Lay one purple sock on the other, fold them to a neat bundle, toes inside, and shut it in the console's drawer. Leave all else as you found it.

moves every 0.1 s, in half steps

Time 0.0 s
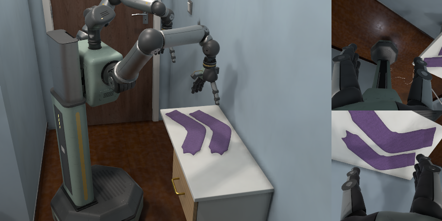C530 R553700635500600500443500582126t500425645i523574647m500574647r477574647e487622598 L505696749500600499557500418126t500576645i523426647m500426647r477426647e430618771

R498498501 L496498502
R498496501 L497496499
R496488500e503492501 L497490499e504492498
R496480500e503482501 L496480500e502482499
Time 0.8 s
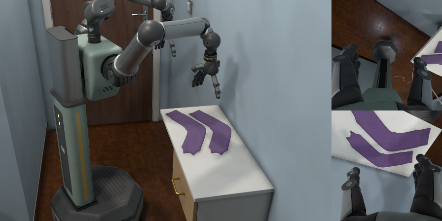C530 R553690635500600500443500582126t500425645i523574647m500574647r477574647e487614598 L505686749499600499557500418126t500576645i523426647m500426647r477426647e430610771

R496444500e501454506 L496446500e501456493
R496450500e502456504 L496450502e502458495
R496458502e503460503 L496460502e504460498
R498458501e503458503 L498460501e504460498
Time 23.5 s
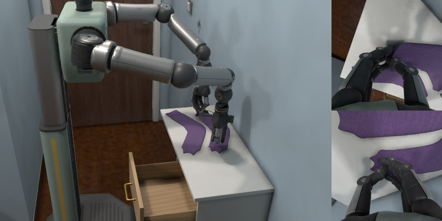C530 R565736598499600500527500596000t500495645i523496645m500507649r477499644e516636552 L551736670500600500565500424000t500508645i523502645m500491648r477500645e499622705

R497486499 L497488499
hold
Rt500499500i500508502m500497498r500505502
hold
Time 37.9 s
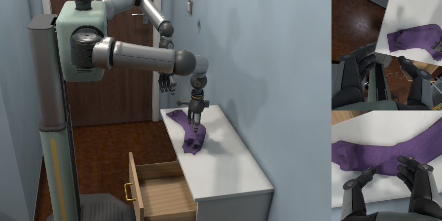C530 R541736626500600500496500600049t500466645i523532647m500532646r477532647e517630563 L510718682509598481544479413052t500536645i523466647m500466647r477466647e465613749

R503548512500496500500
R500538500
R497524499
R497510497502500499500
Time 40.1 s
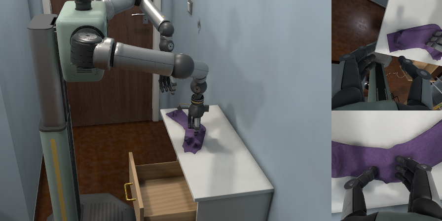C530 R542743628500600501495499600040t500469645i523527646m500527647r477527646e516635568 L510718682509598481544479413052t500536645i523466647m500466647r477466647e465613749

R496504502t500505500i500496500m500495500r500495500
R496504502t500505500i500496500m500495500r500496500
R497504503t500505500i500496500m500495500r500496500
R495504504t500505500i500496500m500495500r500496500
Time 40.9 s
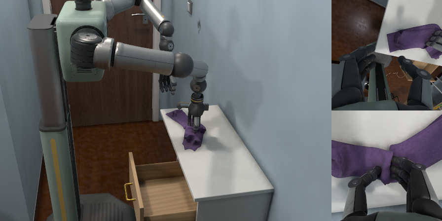C530 R542743631500600500495500600020t500478645i523517646m500516646r477516646e516636571 L510717682509598481544479413052t500536645i523466647m500466647r477466647e465613749

R495504504t500505500i500496500m500496500r500496500
R495504504t500505500i500495500m500496500r500496500
R495504504t500505500i500495500m500496500r500496500
R497504503t500505500m500496501r500496501
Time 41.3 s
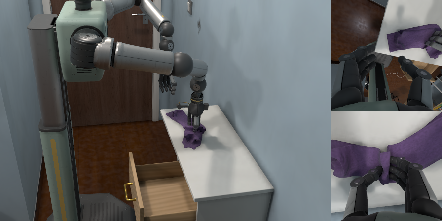C530 R542743632500600500495500600011t500483645i523512646m500511646r477511646e516636572 L510718682509598481544479413052t500536645i523466647m500466647r477466647e465613749

Rt500505500i500496501m500496501
Rt500505500i500496501m500496501r500496501
Rt500506500i500495500m500495500r500495500
Rt500506500i500494500m500494500r500495500
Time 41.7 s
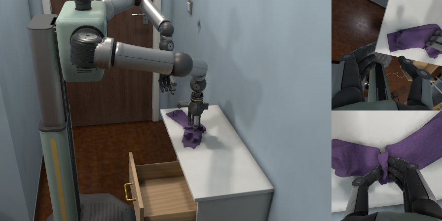C530 R542743633500600500495500600005t500485646i523508647m500508647r477507647e516636573 L510717682509598481544479413052t500536645i523466647m500466647r477466647e465613749

R496504495t500501499i500493499m500493499r500494500
R496496495m500498499r500495500
R496482495502500499500t500506498i500497499m500496498r500498499
R497456497504500498500t500511496i500497498m500495497r500498498
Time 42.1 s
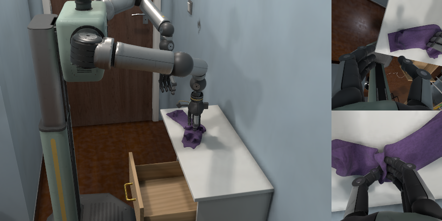C530 R541741633500600501495499600004t500485646i523503647m500506647r477503647e516635572 L510718682509598481544479413052t500536645i523466647m500466647r477466647e465613749

R497432497504500500500t500515494i500496497m500492497r500497497
R498418496504500500500t500515494i500495497r500496498
R497416499504502500500
R497416499505502502500e505440482
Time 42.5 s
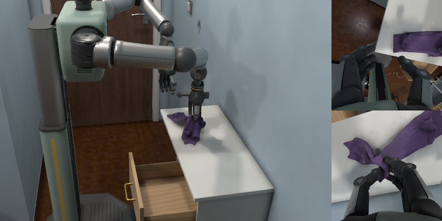C530 R541725633500600504496496600002t500489645i523501645m500508648r477501645e518627566 L510717682509598481544479413052t500536645i523466647m500466647r477466647e465613749

R497416499505500502500e504432485
R497414499504500500500e501436482
R497414499506500499500e496432482
R497416497505502502500e494438483
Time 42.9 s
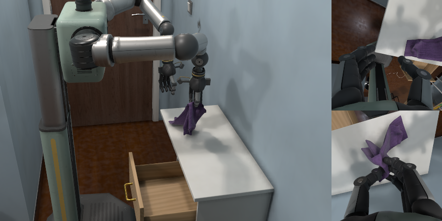C530 R541707633500600509496491600002t500489645i523501645m500509648r477500645e518612561 L510718682509598481544479413052t500536645i523466647m500466647r477466647e464613750

R497416499505502502500e493448485
R498418496504500500500e492454488
R501424493504500500500e488446483
R505458473504500500500e490464469
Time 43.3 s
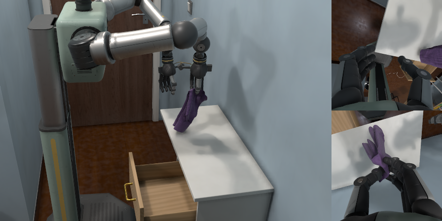C530 R541690633500599512497488599002t500489645i523501645m500509648r477500645e516600557 L510718682509598481544479413052t500536645i523466647m500466647r477466647e464613749

R512504448505500502500e496498453
R517538435507500501500
R517552435512500501500
R515556436513500500500
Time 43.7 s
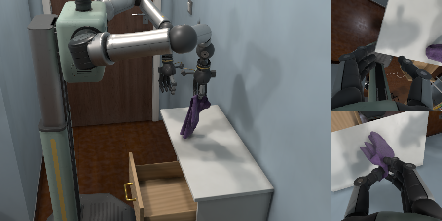C530 R545695622499598518497482598002t500489645i523501645m500509649r477500645e515603544 L510718682509598481544479413052t500536645i523466647m500466647r477466647e465613749

R516556438513500500500
R514554439515500500500
R514554439515500500500
R516554438515500500500
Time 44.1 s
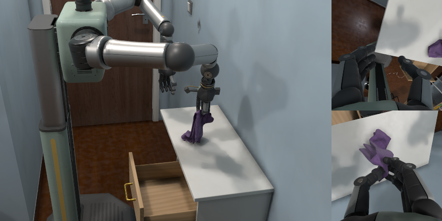C530 R548707609499596528497472596002t500489645i523501645m500509649r477500645e512612528 L510717682509598481544479413052t500536645i523466647m500466647r477466647e464613750

R517554437515502500500
R516554438515502500500
R516554440515500500500
R516554440513500500500
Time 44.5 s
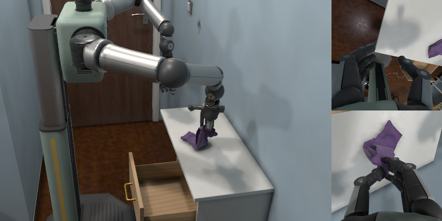C530 R552719595499592539497461592002t500490645i523501645m500509649r477500645e507621516 L510717682509598481544479413052t500536645i523466647m500466647r477466647e464613750

R515554441513500500500
R515554442515500500500
R516554440515500500500
R514550445513502500500
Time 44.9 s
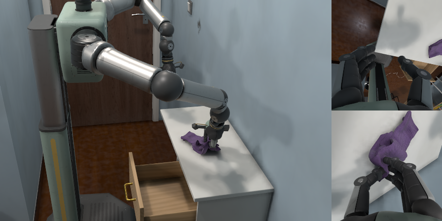C530 R556732582498588548497452587002t500490645i523501645m500509649r477500645e502629510 L510717682509598481544479413052t500536645i523466647m500466647r477466647e464613750

R511542453512502501500
R507528468509500500500
R504516480505500498500
R500508491
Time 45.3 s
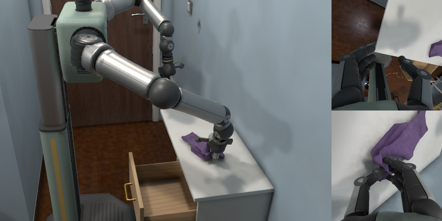C530 R558739575498584554498446584001t500490645i523501645m500509649r477500645e500634509 L510717682509598481544479413052t500536645i523466647m500466647r477466647e464613749

hold
R498498501500500500500
hold
L499500498
R497498499 L505500482499498498500
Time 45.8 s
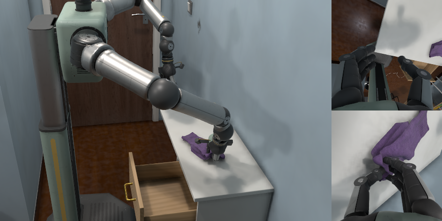C530 R558739574499584554498446584001t500490645i523501645m500509649r477500645e500634509 L510718682509598481544479413052t500536645i523466647m500466647r477466647e465613749

L513502461497494497500
L524506436494492496500
L532508417492490497500e560512453
L536508406491488495500e565512444
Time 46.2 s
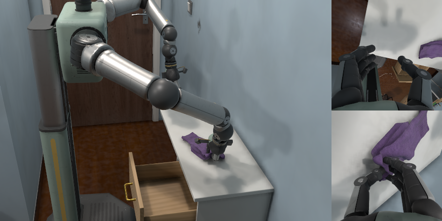C530 R558739574499584554498446584001t500490645i523501645m500509649r477500645e500635509 L515719669512597478548475416052t500536645i523466647m500466647r477466647e473615743

L535508405493488494500e563516440
L534510405492488493500e559522438
L533510408490488493500e553520438
L534508407490488493500e548524436
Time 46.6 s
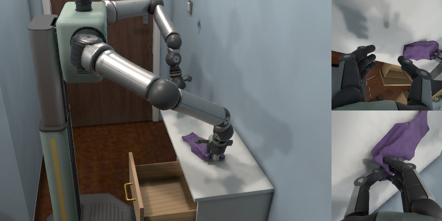C530 R558739574499584554498446584001t500490645i523501645m500509649r477500645e500635509 L524722646518595473555468423052t500536645i523466647m500466647r477466647e486619730

Re505498506 L536506406492488493500
R498498501m500489495 L535510405493488494500
L534512407492490493500
L533524413492490493500
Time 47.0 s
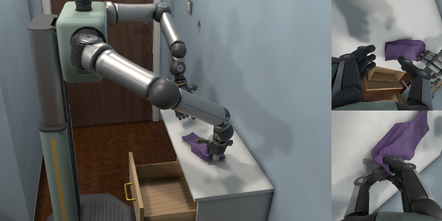C530 R558739574499584554498445584002t500490645i523501645m500509649r477500645e500634509 L533725625525592470560461430052t500536645i523466647m500466647r477466647e495624714

L532534417493490494500
L526544431496494495500
L516550449498496496500
L509542472
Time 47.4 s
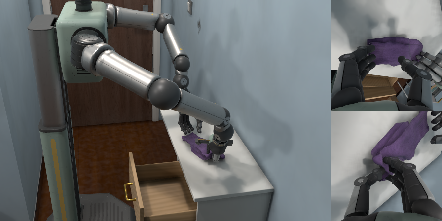C530 R558739574499584555498445584002t500490645i523501645m500509649r477500645e500634509 L538733612528591469562458434052t500536645i523466647m500466647r477466647e500633700

L504528485
L502512495
hold
hold
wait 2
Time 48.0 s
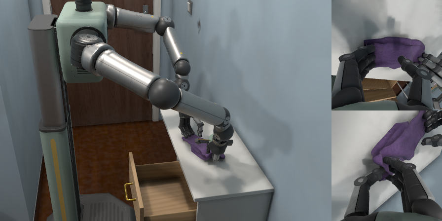C530 R558739574499584555498445584002t500490645i523501645m500509649r477500645e500634509 L539737610529591469562458434052t500536645i523466647m500466647r477466647e500636697

L497498503
L495498504
hold
hold
hold
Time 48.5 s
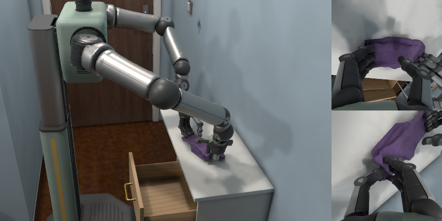C530 R558739574499584555498445584002t500490645i523501645m500509649r477500645e500634509 L539737610529591469562458434052t500536645i523466647m500466647r477466647e500636697

L499502503
L499506503
L496508502
L496506502
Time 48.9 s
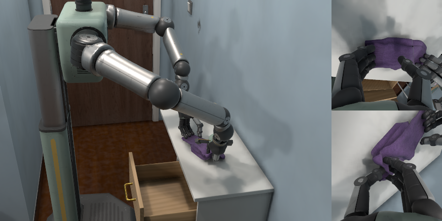C530 R558739574499584555498445584002t500490645i523501645m500509649r477500645e500634509 L539739610529591469562458434052t500536645i523466647m500466647r477466646e500637697

hold
L498502501m500499500
L496502500
L489502501
L485502500
